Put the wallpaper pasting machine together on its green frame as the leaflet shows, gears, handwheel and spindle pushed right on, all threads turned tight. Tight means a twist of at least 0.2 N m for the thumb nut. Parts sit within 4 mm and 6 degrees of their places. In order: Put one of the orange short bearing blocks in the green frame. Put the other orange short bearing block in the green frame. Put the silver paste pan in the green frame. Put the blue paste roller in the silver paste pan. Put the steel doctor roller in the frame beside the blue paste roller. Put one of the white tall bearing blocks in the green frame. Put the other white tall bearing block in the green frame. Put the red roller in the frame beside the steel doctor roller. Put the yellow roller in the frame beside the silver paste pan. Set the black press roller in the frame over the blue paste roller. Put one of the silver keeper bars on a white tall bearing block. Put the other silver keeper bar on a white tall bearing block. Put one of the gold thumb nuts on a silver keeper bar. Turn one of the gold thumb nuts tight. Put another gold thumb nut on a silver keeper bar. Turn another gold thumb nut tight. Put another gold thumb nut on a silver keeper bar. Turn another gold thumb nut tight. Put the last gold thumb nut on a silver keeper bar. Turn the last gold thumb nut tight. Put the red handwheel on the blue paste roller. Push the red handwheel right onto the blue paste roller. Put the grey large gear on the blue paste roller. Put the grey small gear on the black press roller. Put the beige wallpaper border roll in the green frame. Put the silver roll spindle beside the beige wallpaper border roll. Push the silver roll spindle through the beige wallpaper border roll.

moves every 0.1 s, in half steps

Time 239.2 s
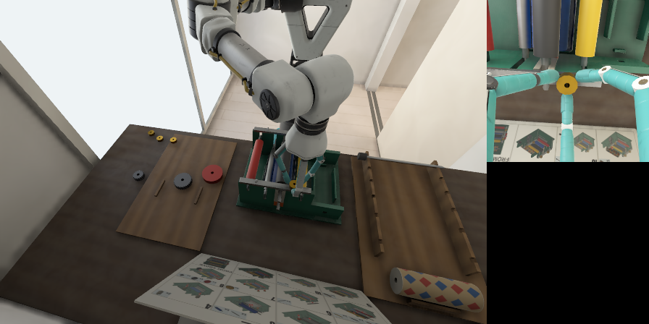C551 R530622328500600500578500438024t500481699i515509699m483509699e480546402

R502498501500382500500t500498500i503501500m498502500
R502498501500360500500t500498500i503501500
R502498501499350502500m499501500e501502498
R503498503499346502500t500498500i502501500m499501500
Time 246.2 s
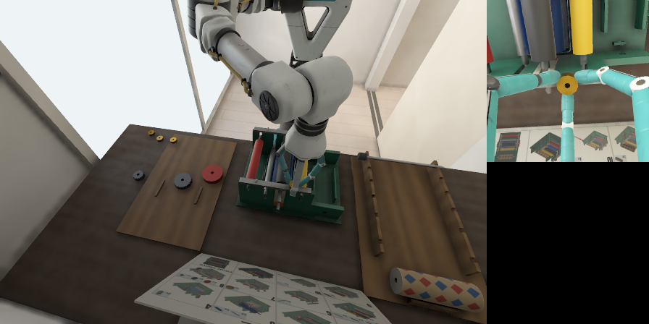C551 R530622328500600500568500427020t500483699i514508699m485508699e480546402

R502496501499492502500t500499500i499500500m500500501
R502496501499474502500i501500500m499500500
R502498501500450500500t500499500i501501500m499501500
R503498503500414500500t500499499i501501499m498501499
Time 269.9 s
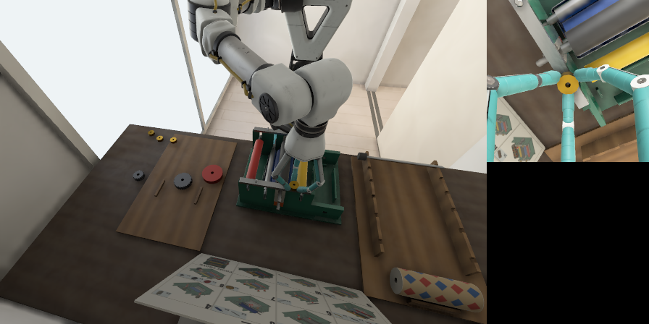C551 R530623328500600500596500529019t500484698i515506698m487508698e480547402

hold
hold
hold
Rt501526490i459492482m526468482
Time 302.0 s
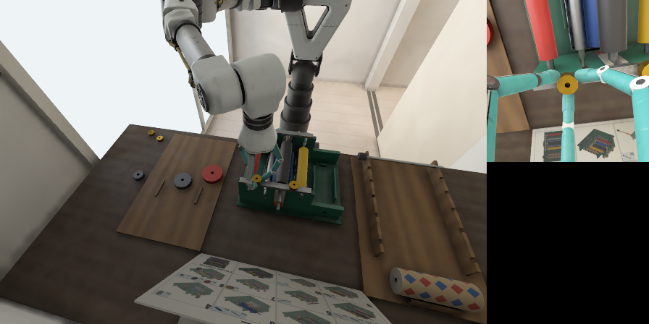C551 R505622333500600500563500422023t500482699i515508700m485509699e463543411

R503496503500450500500t500499500i501501500m499501500
R503498503500412500500t500499499i501501499m498501499
R502498501500382500500t500498499i502501499m498502499
R502498501500360500500t500497500i503501500m497502500e500504500
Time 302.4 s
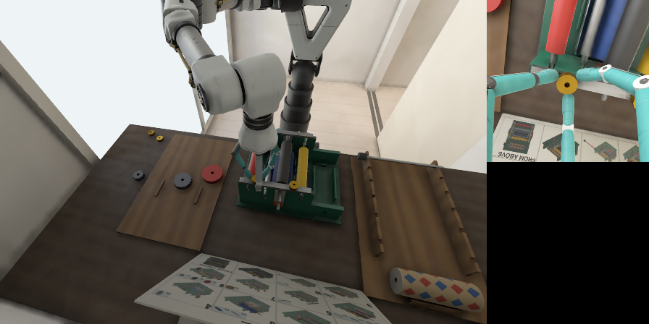C551 R506622333500600500592500461028t500480698i517509699m483511698e462544411

R502498501500350500500i503502500m498501500
R503498503500346500500i503502501m498501501
R503496503500346500500t500499500
R503498503500346500500t500499500i501501500
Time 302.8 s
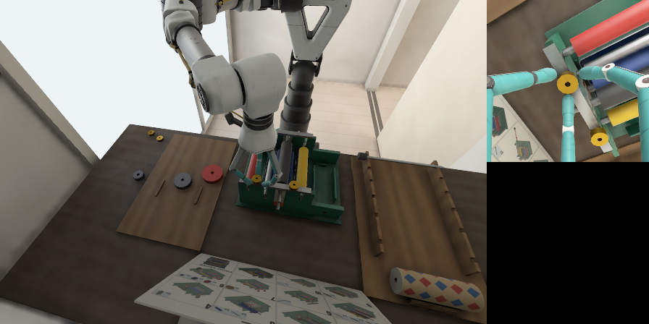C551 R506622333500600500590500544033t500477699i520511700m480512699e462544411

R502498501500346500500m499500500
R503498503500346500500t500499500i500501500
R502498501500346500500
R502498501500346500500
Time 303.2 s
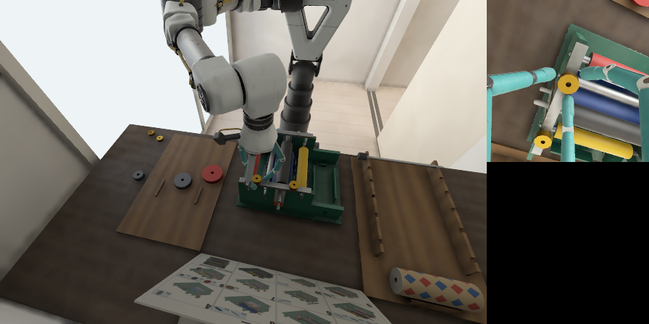C551 R506622333500600501536500593035t500476699i521512699m480512699e462546411

R502498501500346500500
R503496503500346500500
R503496503500346500500e499502502
R503498503500346500500
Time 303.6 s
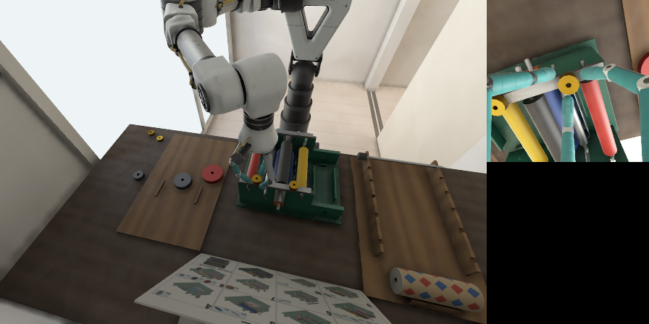C551 R505622333500600500443499582035t500476699i521512700m480512699e462547411

R502498501500346500500
R503498503500346500500
R503498503501344498500
R503498503501344498500
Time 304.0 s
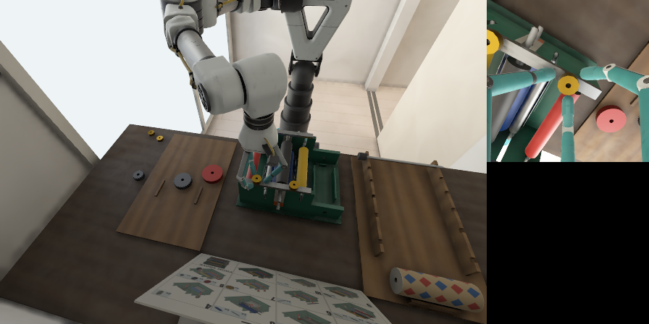C551 R505622334500600500401500510035t500476699i521512700m480512699e462547411

R502498501501346498500
R502496501500346500500
R502496501500346500500
R503496503500346500500
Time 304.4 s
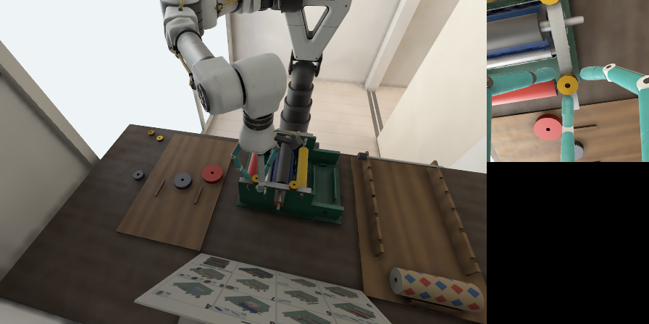C551 R505622333500600500427500431035t500476699i521512700m480512699e462548411

R503498503500346500500e500502500
R503498503500346500500
R502498501500354500500
R502496501500394500500
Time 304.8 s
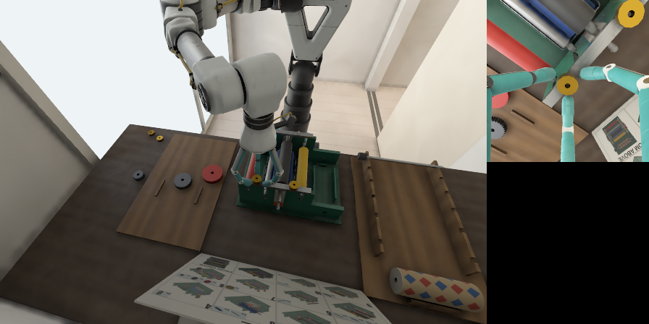C551 R506622334500600500493500400035t500476699i521512700m480512699e462549411

R502498501500440500500
hold
hold
R503496503500498500500
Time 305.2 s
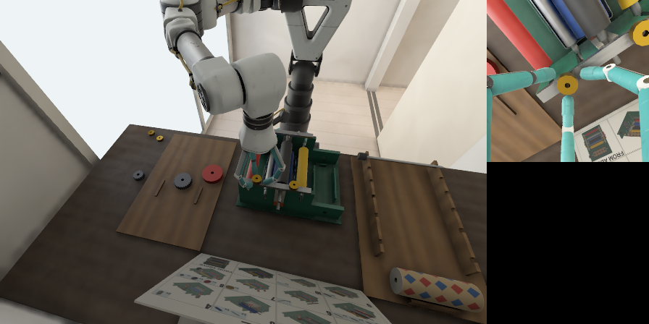C551 R505622334500600500520500402035t500476699i521512700m480512699e462549411

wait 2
R502498501500502500500t500504500i496497500m504498500
R502498501500508500500
R502498501500524500500t500504500i496497500m504498500
R503498503500546500500t500504500i496498500m504498500
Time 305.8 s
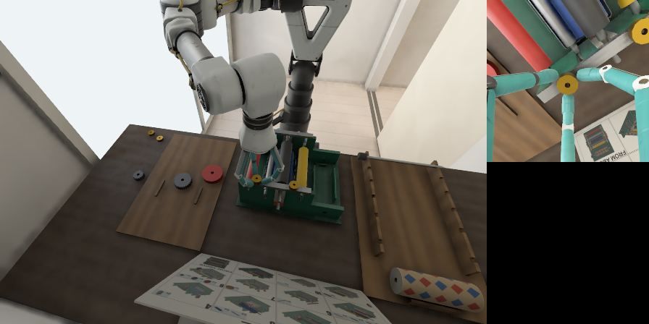C551 R505622333500600500516500401026t500480699i517509699m483510699e462549411

R503498503500580500500t500504500m503498500
R503498503500610500500t500502500i496498499m503498499
R502498501500630500500t500507497i488494495m511492495
R503498500500640500500t500513495i481490492m518488492
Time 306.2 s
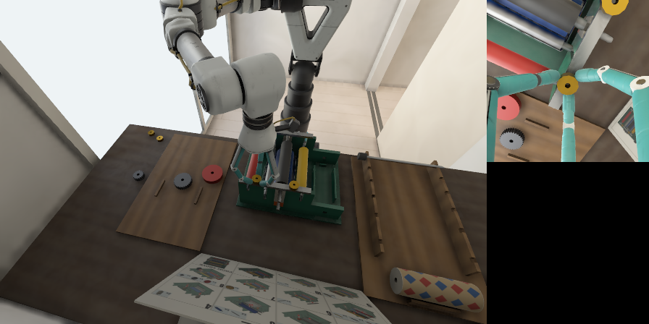C551 R505623334500600500464500407022t500483699i515508699m486510699e462549411

R503498503499642502500t500515495i479490492m519487492e503496497
R503496503499644502500t500512496i483492494m515489494
R503496503499644502500i482492493m516489493
R503496503500644500500t500510496i484492494m514490494
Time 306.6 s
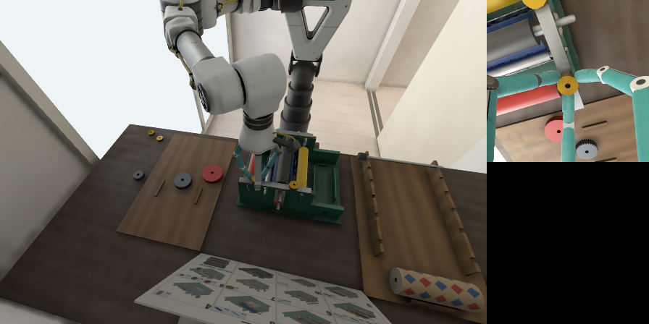C551 R505623333500600500412500452020t500483698i514507699m486509699e462548411

R503496503500644500500t500508497i486494495m512491495
R503496503500644500500t500510497i484492494m514489494
R503496503500644500500t500509498i486494495m512491495e502492501
R504496501500644500500i485493495m513490495
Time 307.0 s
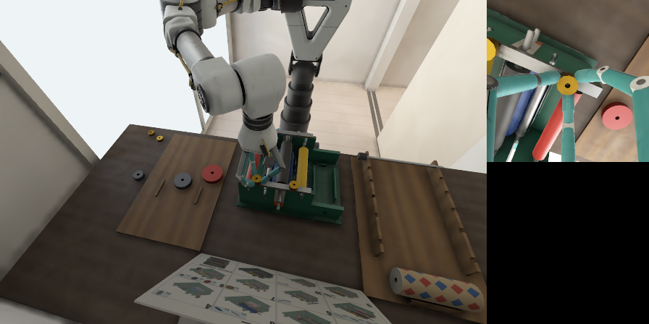C551 R505623334500600500408500539021t500483698i514508699m486509699e462548411

R504496501500644500500i486494495m512491495
R504496501499644502500
R504496501499644502500i485493495m513490495
R504496501499644502500t500511497i483492494m515488494
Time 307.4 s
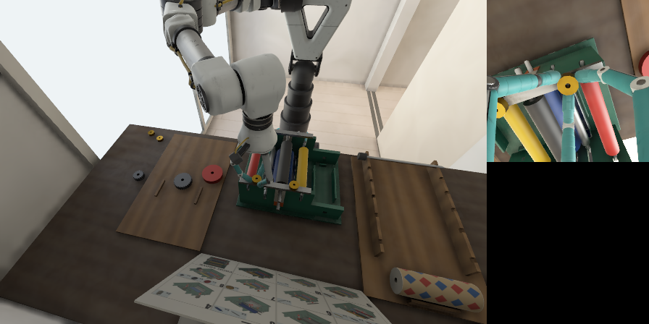C551 R505623334500600500464500593021t500483698i514508699m486509699e462546411

R504496501500644500500t500513496i481490493m517487493
R504496501500644500500i480490491m518487492
R504496501500644500500
R504496501500644500500i479490492
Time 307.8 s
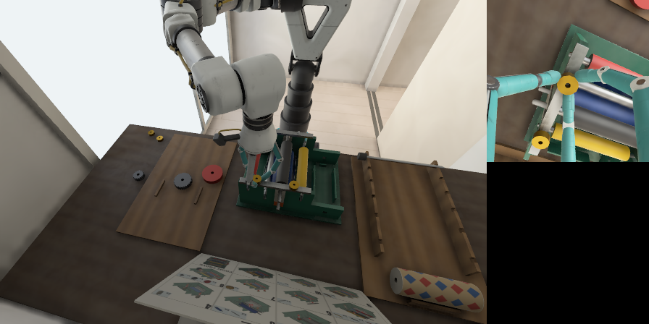C551 R505623334500600500533500594020t500484698i514508699m486509699e462546411

R504496501499644502500e502490501
R503496500499644502500
R503496500499644502500
R503496500500644500500
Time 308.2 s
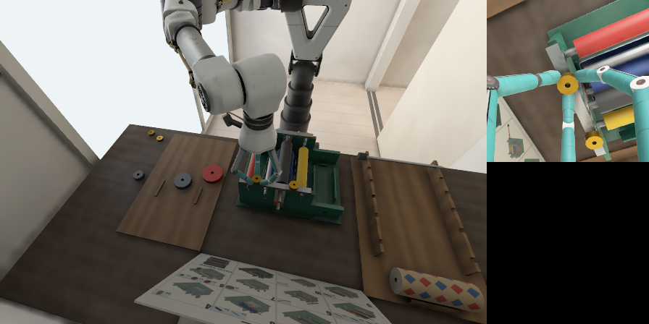C551 R505623334500600500595500532020t500483698i514507699m486509698e462544411

R503496500500644500500
R503496500500644500500
R502496501500644500500
R502496501500636500500
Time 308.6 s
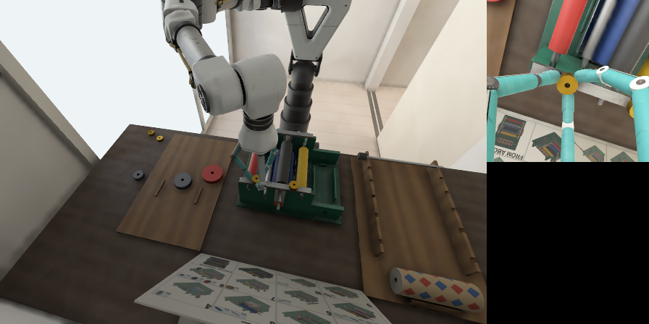C551 R506623334500600501589500455020t500483699i514507699m486508698e463544411

R502496501499598502500
R502496501499556502500t500509497i486495495m512491495
hold
hold
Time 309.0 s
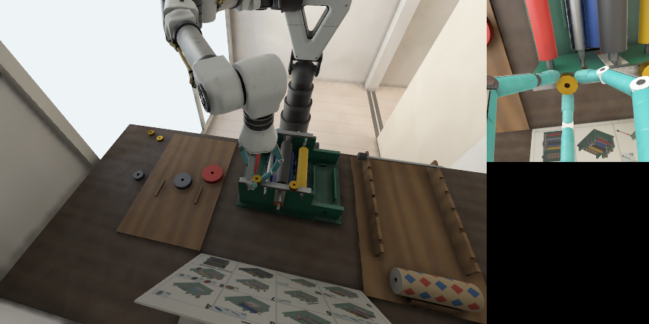C551 R506623334500600500562500421021t500483699i514508699m486508699e463543411

hold
hold
R502496501500498500500t500505499i493497498m506496498
R502496501500492500500t500499500i499500500m500500501
R502496501500474500500i501500500m499500500
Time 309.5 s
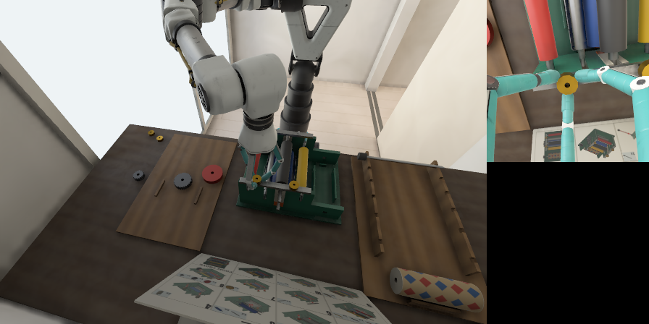C551 R505623334500600500562500422022t500482699i515508699m485509699e463543412

R502498501500450500500t500499500i501501500m499501500
R503498503500412500500t500498499i501501499m498501499
R503498503500380500500t500497500i502501500m498502500
R503498503500356500500t500497500i502501500m498501500
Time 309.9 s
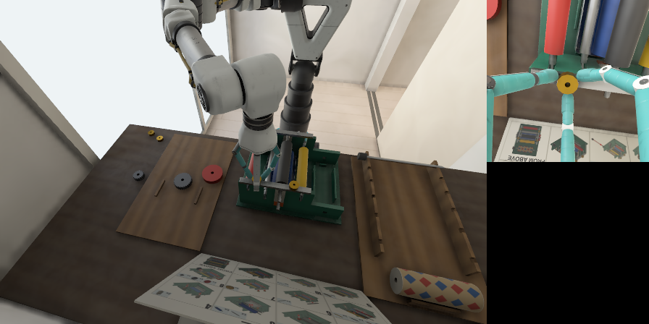C551 R505623333500600500588500453027t500479698i517510699m483510699e462544412

R502498501500346500500t500499500i503501500m498501500e500504500
R503498503500344500500t500499500i503502500m498501500
R503498503500342500500m498501500
R503498503500342500500t500499501
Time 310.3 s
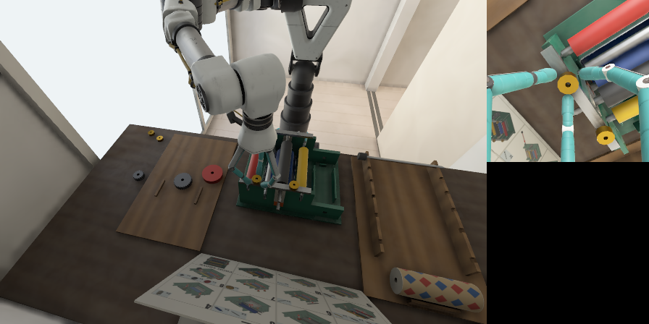C551 R506623333500600500593500536033t500478698i520511699m481511699e462544412

R502498501500342500500t500499501
R502498501500342500500
R503496503500342500500
R503496503500342500500
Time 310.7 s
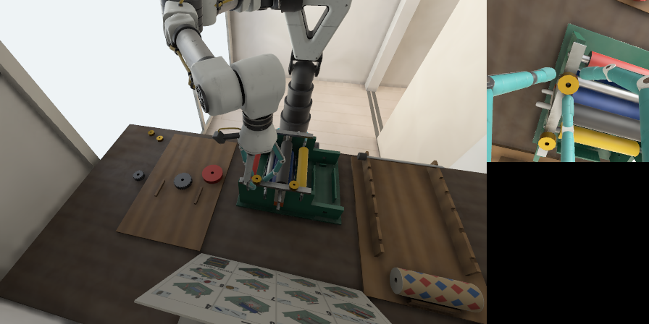C551 R505623333500600500542499591034t500477699i520512699m480511699e462546411

R503496503500342500500
R502498501500344500500
R503498503500342500500
R502498501500342500500
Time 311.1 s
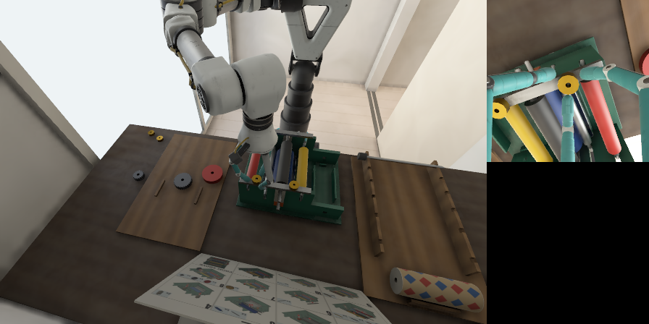C551 R505623334500600501447499585034t500477699i520512699m480511699e462547411

R503498503500342500500e500502500
R502498501498342499500
R504498501498342499500
R502496501500342500500
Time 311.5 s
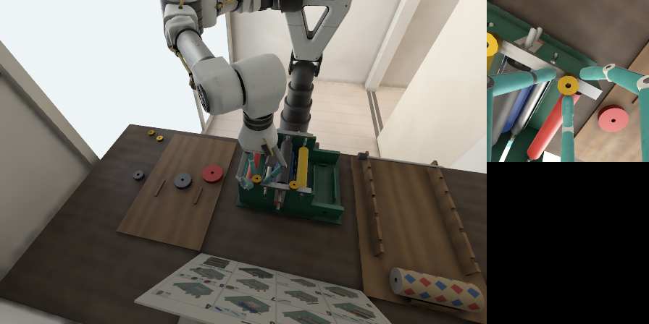C551 R505623333500600500403500524034t500477699i520512699m480511699e462547411

R503498503500344500500
R503496503500344500500
R503498503500342500500
R502498501500342500500
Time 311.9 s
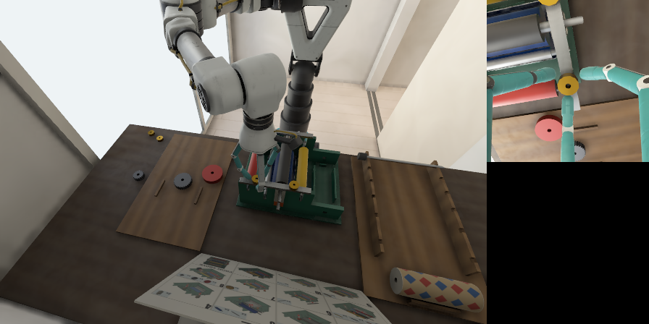C551 R506623334500600500427500432034t500477699i520512699m480511699e462548412

R502498501500350500500
R502496501500392500500
R502496501500438500500
hold
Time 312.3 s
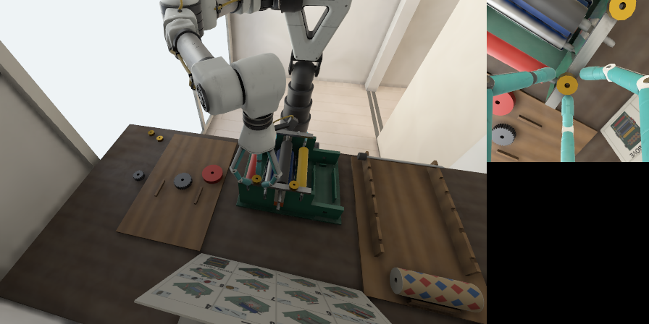C551 R505623333500600500485500401034t500477699i520512699m480511699e461549412

hold
hold
R503498503
Rt500505500i496498500m504498500
R503498503500502500500t500511500i491495500m509495500
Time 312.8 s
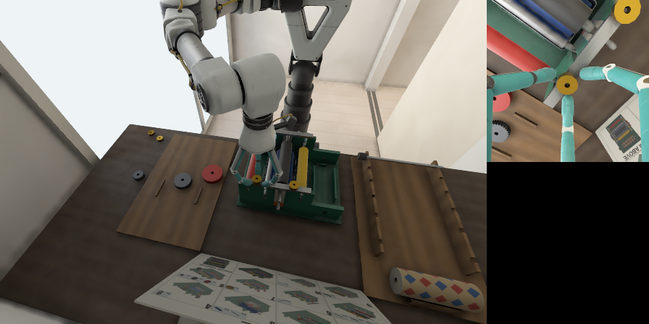C551 R505623333500600500488500401032t500478699i520511699m481511699e462549411

R503498503500508500500t500504499i495497499m505497499
R502498501500514500500t500513495i483490494m516491494
R502498501500528500500t500524490i471483486m530483486
R502498501500548500500t500529488i465480482m536479482
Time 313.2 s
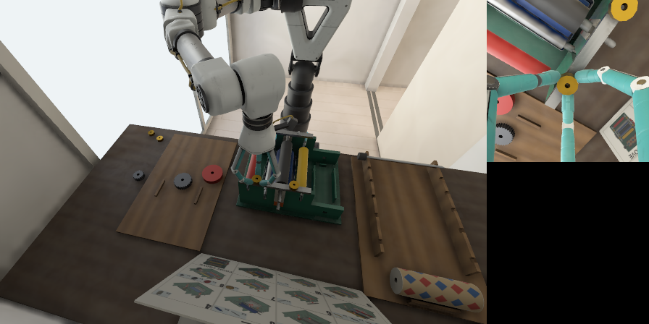C551 R505623334500600500481500402020t500484698i514508699m486509698e462549411

R503496503500576500500t500521492i474485488m527484488e503496497
R504496501500606500500t500518493i476488489m523484489
R504496501500628503500i475488489m522483489
R504496501499640502500t500518494
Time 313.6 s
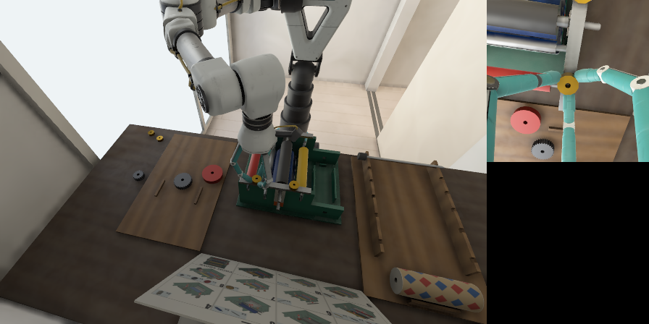C551 R505623334500600500436500423020t500484698i514507698m487509698e462549411

R504496501500644500500
R503496503500646500500t500520493i473487488m524482488
R502496501500646500500t500518494i475488489m523483489
R503496503500648500500t500520493i473487488m524482488e501494498
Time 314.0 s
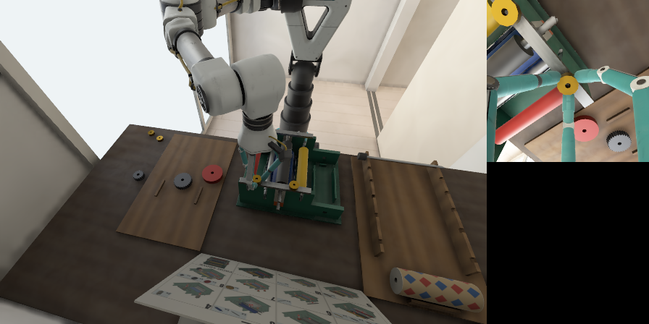C551 R505623334500600500401500484020t500484698i514508699m486509698e462548411

R503496503499648502500t500518494i475488489m522483489
R503496503499648502500t500519493i473487488m524482488
R504496501500646500500t500518494i475488489m522483489
R504496501500646500500t500521493i471486487m526481487
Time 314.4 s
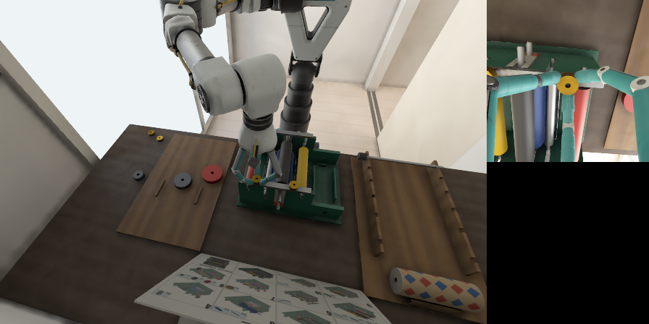C551 R505623334500600500427500569020t500484698i514508699m486509698e462547411

R504496501500646500500t500518494i475488489m522483489
R503496503500648500500t500521493i471486487m526480487
R503496503500632500500t500524491i468484484m530478484
R504496501500606500500t500527489i464482481m533477481
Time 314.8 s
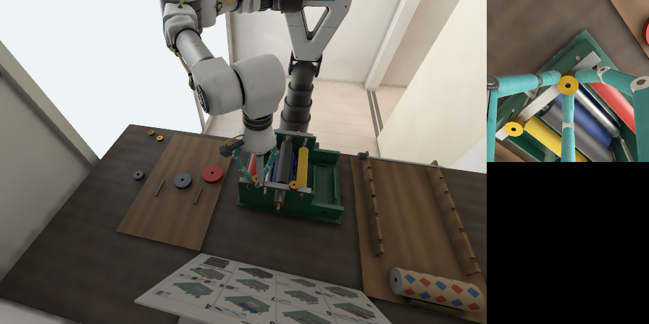C551 R505623334500600500490500600019t500484698i514508699m486508698e462547412

R504496501500580500500t500524491i468484484m529479484e504494498
R504496501500566500500t500518494i475488489m522483489
R504496501499560502500t500520493i471486487m526481487
R504496501499558502500t500524491i468484484m529479484
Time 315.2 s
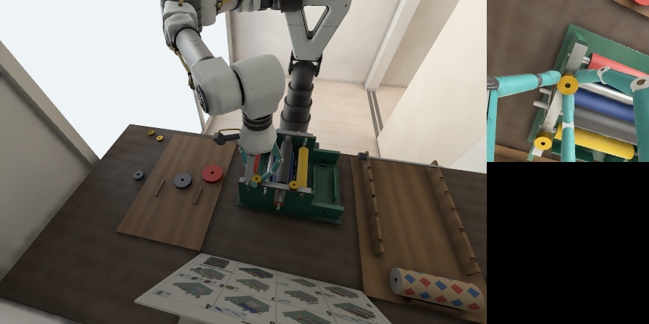C551 R505623334500600500541500591019t500484698i514508698m486508698e462546412

R504496501500556500500t500527490i464482482m533477482
R503496500500556500500
R503496500500556500500
R504496501500556500500m532476482
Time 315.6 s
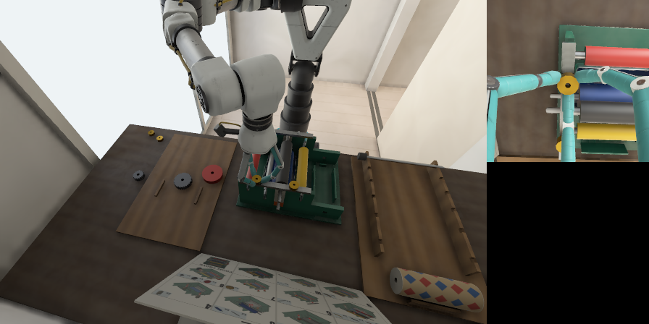C551 R505623334500600500564500577019t500484698i514508698m487508698e462545411

R504496501500556500500
R504496501500556500500
R504496501499558502500
R504496501499558502500
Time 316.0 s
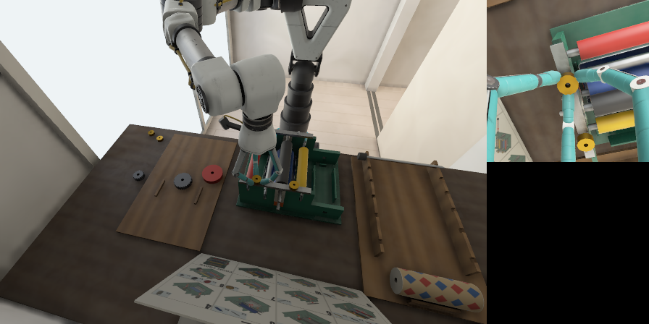C551 R505623334500600500587500549019t500484698i514507698m487509698e462545411

R502496501500558500500i463484482
R502496501500556500500
R502496501500550500500i461486481m529474482
R503496503500540500500
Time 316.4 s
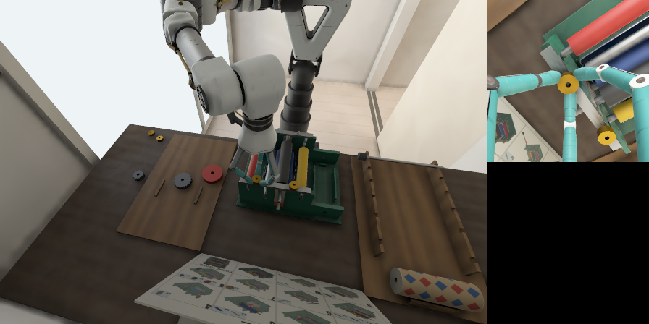C551 R505623333500600500598500521019t500484698i516505698m489510698e462545411

R503496503500530500500i460488481m528472482
R503496503500524500500
R503496503500520500500t500526490i459489481m527471482
R503496503500520500500
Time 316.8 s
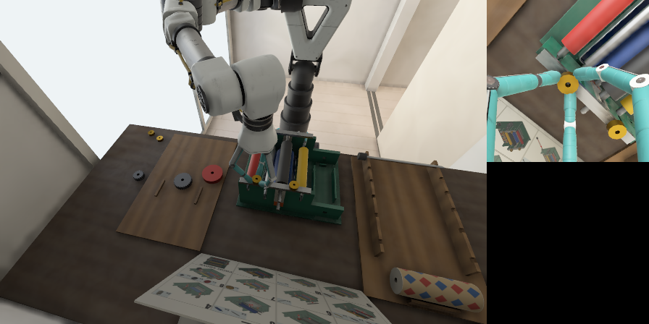C551 R505623333500600500600500506019t500484698i516505698m489510698e462545411

R503498503500496500500i459490481m526470482
hold
hold
Rt501526490i459490481m526469482
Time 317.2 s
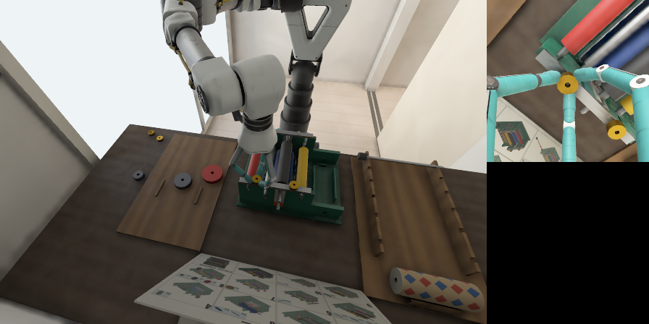C551 R506623333500600500600500508019t500484698i515506698m488509698e462545411

hold
R502496501500504500500
R502496501500508500500
R502496501500514500500t501527490i459491481m526469482
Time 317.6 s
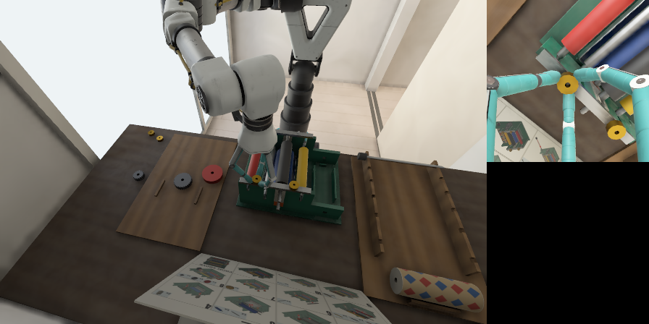C551 R505623333500600500600500507019t500484698i515506698m488509698e462545411

R502496501499518502500
R503496503499518502500
hold
R503496503500508500500t501526490i458492481m526468482
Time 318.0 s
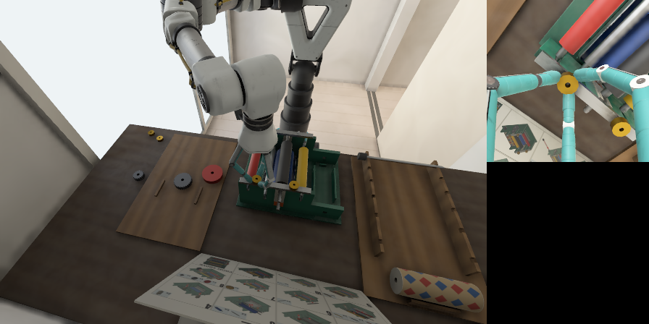C551 R505623333500600500600500499019t500484698i515506698m488508698e462545412

hold
hold
Rt501524491i464487483m528475483
Rt500511496i483496494m512487494
Rt500499500i500501500m500500501
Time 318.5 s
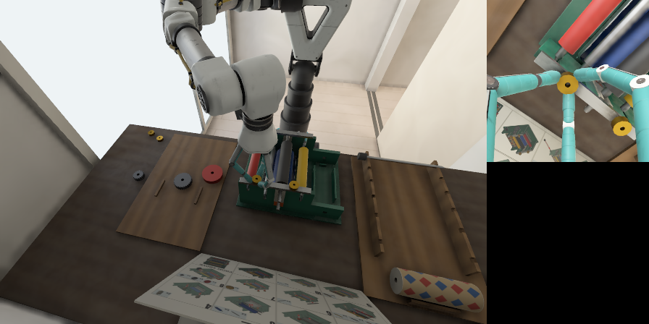C551 R506623333500600500600500498020t500483698i515506698m488509698e462545412

Ri500501500m499500500
Rt500499500i501502500m498500500
R502498501t500499500i501502500m498500499
Rt500497500i502502500m497501500
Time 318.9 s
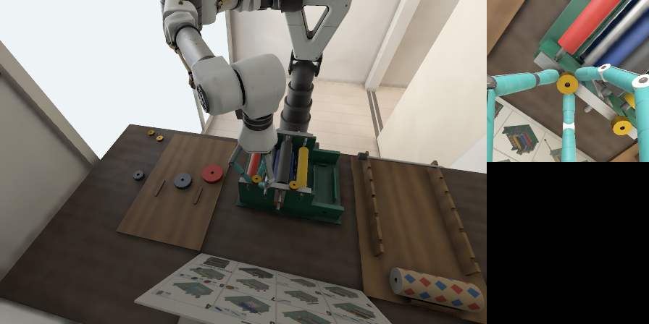C551 R506623333500600500600500497025t500481698i517507699m485510698e462545412

Rt500497500
Ri502502500m497501500
Rt500498500i502503500m497501500
Rt500498501m497501501
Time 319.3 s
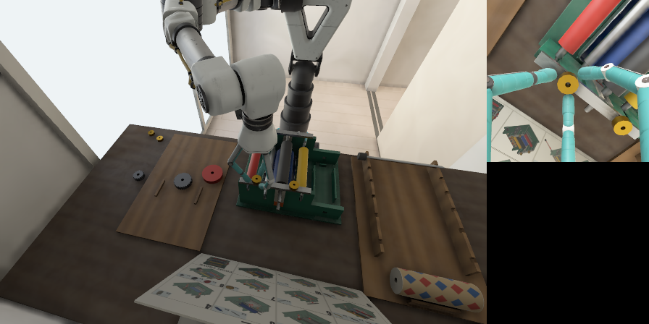C551 R505623333500600500600500497031t500478698i519509699m482511698e462545411

R503488503i501502501
R503474503m498500501
R503462503m499500500
R503460503
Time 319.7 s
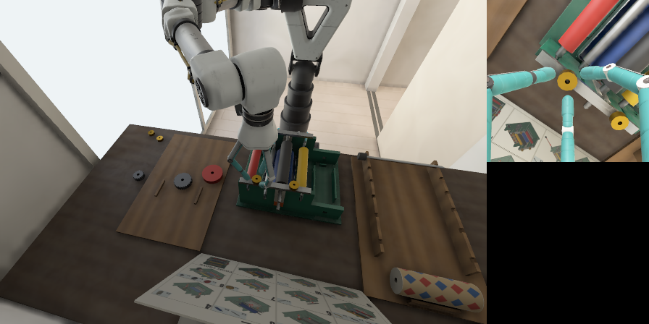C551 R506619334500600500600500497036t500476699i521512700m479512700e462543412

R502468501
hold
hold
hold
hold
